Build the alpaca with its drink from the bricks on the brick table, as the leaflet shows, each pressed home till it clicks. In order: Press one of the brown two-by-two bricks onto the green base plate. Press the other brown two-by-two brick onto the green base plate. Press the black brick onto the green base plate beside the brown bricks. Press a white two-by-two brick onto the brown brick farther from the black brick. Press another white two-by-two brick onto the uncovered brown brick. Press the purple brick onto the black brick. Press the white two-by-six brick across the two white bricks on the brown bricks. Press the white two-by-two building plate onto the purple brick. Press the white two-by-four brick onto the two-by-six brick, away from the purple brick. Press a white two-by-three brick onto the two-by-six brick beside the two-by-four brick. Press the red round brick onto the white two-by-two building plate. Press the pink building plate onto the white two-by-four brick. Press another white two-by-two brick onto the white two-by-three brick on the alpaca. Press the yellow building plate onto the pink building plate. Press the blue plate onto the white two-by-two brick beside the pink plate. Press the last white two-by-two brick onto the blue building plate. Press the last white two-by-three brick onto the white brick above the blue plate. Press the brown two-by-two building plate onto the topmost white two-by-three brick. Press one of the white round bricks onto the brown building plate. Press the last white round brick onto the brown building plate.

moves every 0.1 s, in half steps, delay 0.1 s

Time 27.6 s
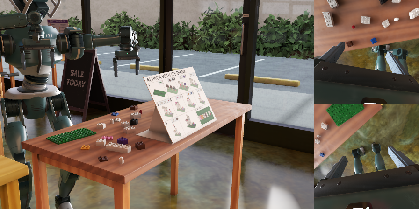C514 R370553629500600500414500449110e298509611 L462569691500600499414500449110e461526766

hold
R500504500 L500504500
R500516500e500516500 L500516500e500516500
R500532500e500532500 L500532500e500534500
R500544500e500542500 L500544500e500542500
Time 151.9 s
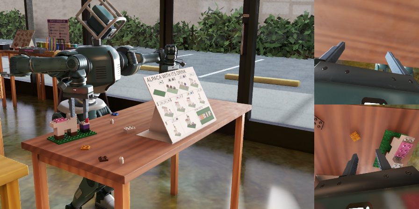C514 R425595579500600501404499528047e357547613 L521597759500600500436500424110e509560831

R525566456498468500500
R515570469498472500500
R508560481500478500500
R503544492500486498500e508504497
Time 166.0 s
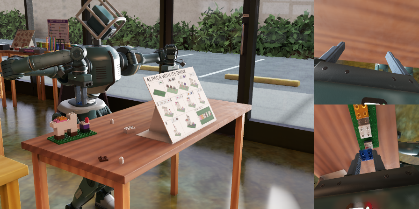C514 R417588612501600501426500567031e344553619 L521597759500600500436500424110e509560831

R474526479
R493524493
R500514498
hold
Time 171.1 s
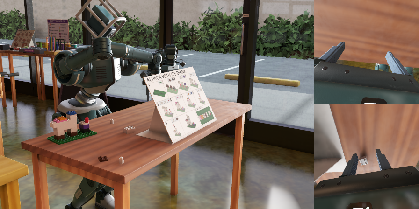C514 R499603685499600500409499541048e440530637 L521597759500600500436500424110e509560831

R563536551500494498500
R544536535498494498500
R524532519
R511524505
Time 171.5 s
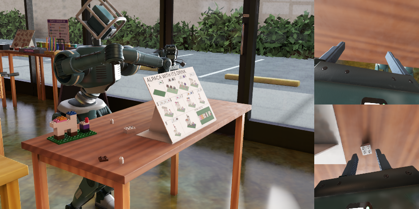C514 R510610695499600499407500537048e452538650 L521597759500600500436500424110e509560831

R504516498
hold
R500502500
hold
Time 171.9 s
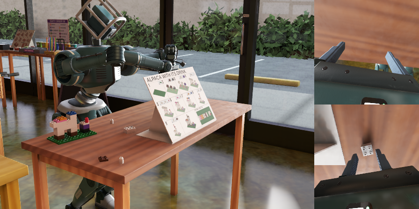C514 R511613696500600500407500537048e453540651 L521597759500600500436500424110e509560831

hold
R498510500
R498520500502498500500
R498526500
R498530500500498498500
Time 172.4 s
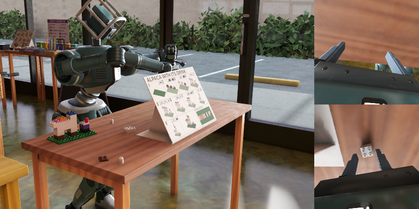C514 R511616696500600500407500537048e453541651 L521597759500600500436500424110e509560831

R498528502
R500522500500500500500
R500514500
R500508500
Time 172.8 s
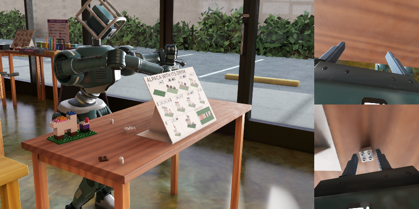C514 R510621696500600500407500536048e454544651 L521597759500600500436500424110e509560831

hold
hold
R500500500500500500460
R500500500500500500460
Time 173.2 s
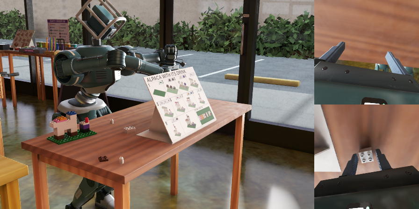C514 R510622696500600500407500536047e454545651 L521597759500600500436500424110e509560831

R500500500500500500460
R500500500500500500466
hold
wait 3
R500488500
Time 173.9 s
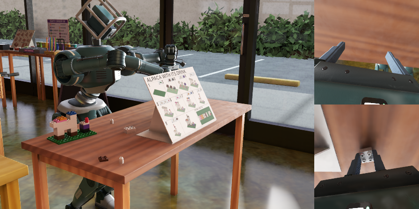C514 R510622696500600500407500536030e454545651 L521597759500600500436500424110e509560831

R496474498
R485458488500502500500
R471444475500504500500
R452442459500506500500e455450453
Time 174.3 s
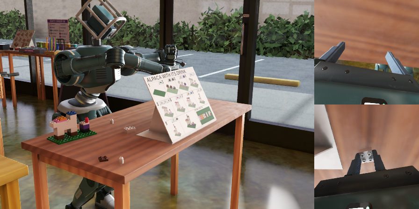C514 R509617695501600500407500537030e452542649 L521597759500600500436500424110e509560831

R438448445500506502500e442452441
R428456440502508502500e433462436
R425462435502508502500e425468435
R425468435500508502500
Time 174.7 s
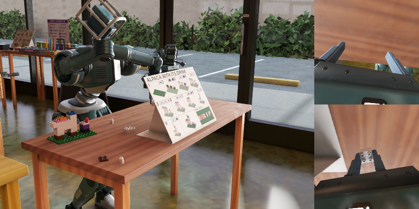C514 R497605683501600500409501541030e440532636 L521597759500600500436500424110e509560831

R425474435500510502500
R423476433500510502500
R421478431500510502500
R421478433500510500500e402492459
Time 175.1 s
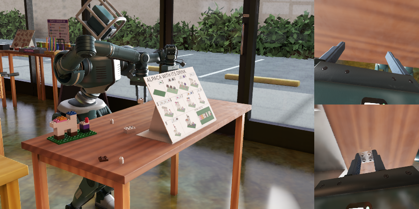C514 R480599669501600500412500547030e422527623 L521597759500600500436500424110e509560831

R423480433500510500500e399496465
R423482433500510502500e399506471
R423484431500510502500e396514477
R421484431500510502500e393520482
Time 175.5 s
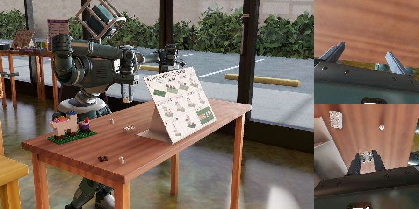C514 R463594654501600500416501554030e399527615 L521597759500600500436500424110e509560831

R421484431500508502500e395524488
R421484431500508502500e396530497
R421484431500510502500
R421486431500510502500
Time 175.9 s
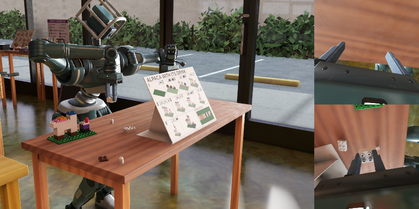C514 R446590638501600500420500560030e375533612 L521597759500600500436500424110e509560831

R421486431500508502500
R421488429500508502500
R421488429498508502500
R421492429498508502500
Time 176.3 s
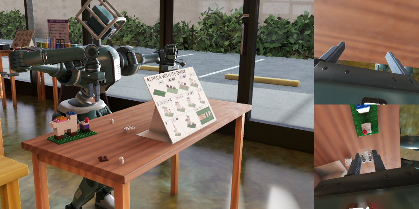C514 R429587623500600501424500565030e354544615 L521597759500600500436500424110e509560831

R425496433500506502500
R440508445500504502500
R456518459498504500500
R476522477
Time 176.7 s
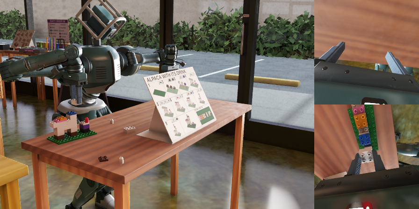C514 R413587609500600501427500568030e342555620 L521597759500600500436500424110e509560831

R493520493
R500512498500500502500
hold
hold
